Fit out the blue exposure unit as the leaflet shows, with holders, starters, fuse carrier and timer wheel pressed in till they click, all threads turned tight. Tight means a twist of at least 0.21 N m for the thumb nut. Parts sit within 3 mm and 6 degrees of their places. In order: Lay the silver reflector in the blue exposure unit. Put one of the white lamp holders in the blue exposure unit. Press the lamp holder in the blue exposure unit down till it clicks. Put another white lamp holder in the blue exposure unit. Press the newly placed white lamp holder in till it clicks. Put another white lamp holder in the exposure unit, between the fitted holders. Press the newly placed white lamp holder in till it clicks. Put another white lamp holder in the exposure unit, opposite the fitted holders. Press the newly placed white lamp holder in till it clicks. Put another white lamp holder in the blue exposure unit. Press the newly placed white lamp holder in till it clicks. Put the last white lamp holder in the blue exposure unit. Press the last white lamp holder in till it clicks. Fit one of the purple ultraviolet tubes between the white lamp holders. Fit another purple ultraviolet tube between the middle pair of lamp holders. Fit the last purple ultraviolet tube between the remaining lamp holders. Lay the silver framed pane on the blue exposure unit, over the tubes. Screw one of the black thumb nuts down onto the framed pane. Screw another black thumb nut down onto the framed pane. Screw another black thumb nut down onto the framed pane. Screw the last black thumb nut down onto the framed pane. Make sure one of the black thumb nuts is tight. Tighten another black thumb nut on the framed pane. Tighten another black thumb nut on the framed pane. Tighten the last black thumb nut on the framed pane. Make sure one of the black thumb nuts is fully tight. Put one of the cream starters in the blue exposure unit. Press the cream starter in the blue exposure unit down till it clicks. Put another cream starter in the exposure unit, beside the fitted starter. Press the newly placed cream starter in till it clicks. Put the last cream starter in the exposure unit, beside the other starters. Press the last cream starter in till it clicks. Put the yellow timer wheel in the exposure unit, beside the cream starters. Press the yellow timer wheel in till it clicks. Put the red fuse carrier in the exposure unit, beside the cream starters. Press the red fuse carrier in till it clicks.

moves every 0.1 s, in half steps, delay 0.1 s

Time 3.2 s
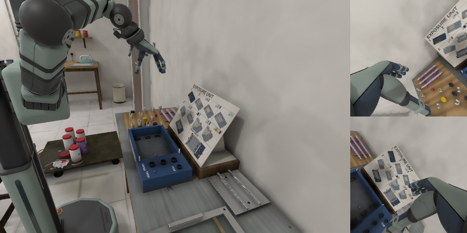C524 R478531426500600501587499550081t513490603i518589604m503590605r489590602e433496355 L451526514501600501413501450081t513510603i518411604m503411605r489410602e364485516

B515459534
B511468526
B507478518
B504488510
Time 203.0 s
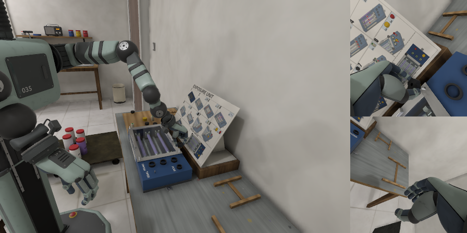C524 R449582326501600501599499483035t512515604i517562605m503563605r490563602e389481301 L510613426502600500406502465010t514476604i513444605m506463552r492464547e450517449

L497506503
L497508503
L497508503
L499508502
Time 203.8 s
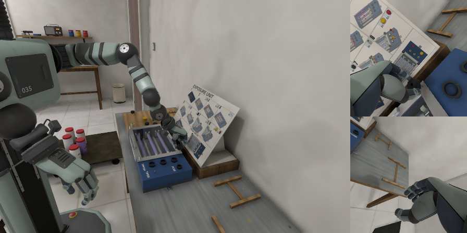C524 R449582326501600501599499483035t512515604i517562605m503563605r490563602e389481301 L510616426502600500406502465010t514476604i513444605m506463552r492464547e450520449

L498504500
L498510500
L497512503
L499510502500508500500
L499506502500546500500e503494540
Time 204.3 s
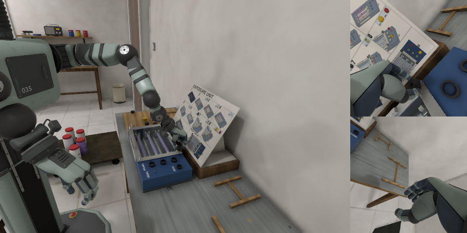C524 R449582326501600501599499483035t512515604i517562605m503563605r490563602e389481301 L510618426502600500406502465010t514476604i513444605m506463552r492464547e450521448

L499502504500586500500
L499502504500604500500
L499500504500602500500
L499500502498564500500
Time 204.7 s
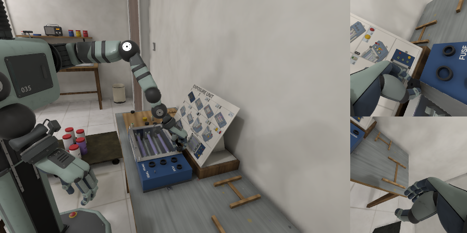C524 R449582326501600501599499483035t512515604i517562605m503563605r490563602e389481301 L510619426502600501402502518010t515476604i513444605m506463552r492464547e450517460

Lt499484495
L498500500500504500500
hold
Lt498487496i501512496
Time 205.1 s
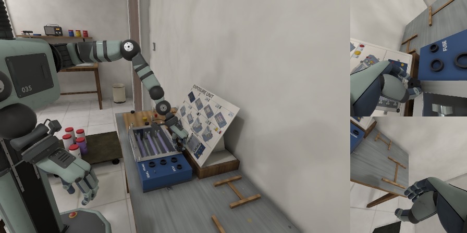C524 R449582326501600501599499483035t512515604i517562605m503563605r490563602e389481301 L511619426502600500410501544010t515476604i513444605m506463552r492464547e450517463

L499500502t500496499i501504499
L499498502t501500500i500499500
Lt501501500
Li500499500
Lt500501500
L497498503t500503500i501497500
L490500511
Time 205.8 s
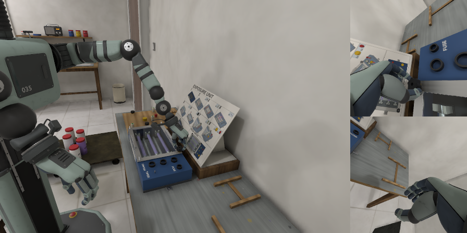C524 R449582326501600501599499483035t512515604i517562605m503563605r490563602e389481301 L511619426502600501410501545014t516478605i513442605m506463552r492464547e450517463

L480500513i500498500
L475500491500498500500
L476500469500494500500
L499500461500494500500i501506499
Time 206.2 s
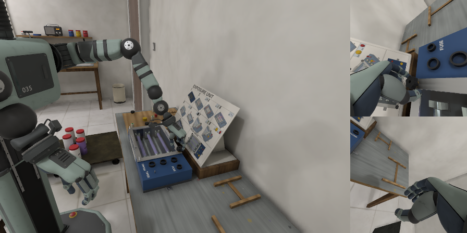C524 R450582326501600501599499483035t512515604i517562605m503563605r490563602e389481300 L508619426502600500410502543020t516481605i513434606m506463552r492464547e449515464

L527500475500494500500i501507499
L537500518500494500500t499501500i500502500m500501504r500501503
L532498556500496500500t498501500m500501505r500501504
L499498558500496500500t496500500r500501505
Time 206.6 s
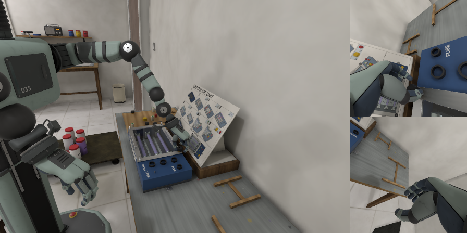C524 R449582325501600501599499483035t512515604i517562605m503563605r490563602e389481301 L513619424502600500408501539019t520483605i513441605m506463554r492465549e450518460

L472498537500494498500m500500505r500501504
L459500483500494500500t496497499i499499500m500500504r500501503
L468498444500494500500t499499500m500500504r500500502
L496498439500494500500r500500502
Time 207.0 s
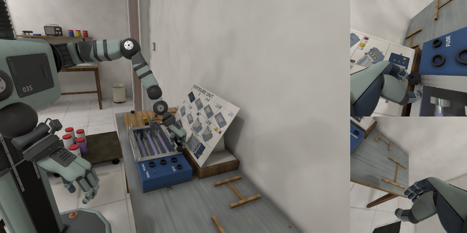C524 R450582327501600500599499483035t512515604i517562605m503563605r490563602e389481301 L508619428502600501406502535020t513482604i511435606m506464560r492466553e449515464

L523500466i502507500
L535498519500496500500i501503500
L526498560498494500500m500500501e499514533
L496498563500492500500
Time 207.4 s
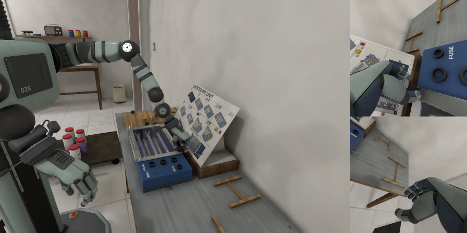C524 R449582325501600501599499483035t512515604i517562605m503563605r490563602e389481301 L513619424502600501405501532020t518484605i513440605m506464561r492466555e450518459

L469498536500494498500t493496499
L462500478500496500500t498498499i500499500
L473500438500494500500
L502498438500494500500
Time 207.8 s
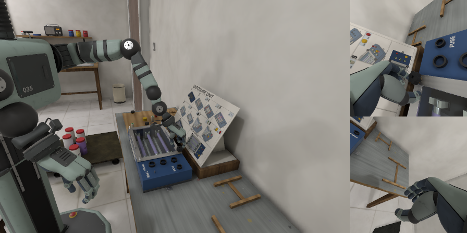C524 R450582327501600500599499483035t512515604i517562605m503563605r490563602e389481301 L508619428502600501404502526020t512482604i511436606m506464562r492466555e449516463

L526500469500496500500i501506499
L532498523500494500500
L519498565500494500500i500501500
L492498561500494500500
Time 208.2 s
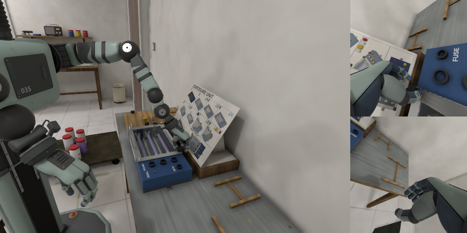C524 R449582325501600501599499483035t512515604i517562605m503563605r490563602e389481301 L513619424502600501403501523020t517484604i513440605m506464562r492466555e450518458

L468500532500494498500t494496500
L463500474500496500500t498498500
L479498437500494500500
L507498441500494500500
